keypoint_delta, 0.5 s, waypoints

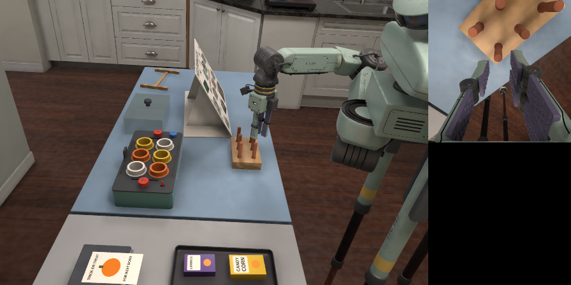R 177 573 936, 0 100 0, 68 0 73, 26. Base. Camera 710, 3 55 83, 100 -5 0

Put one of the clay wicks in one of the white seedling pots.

R498543500514500513488500485 B500500500
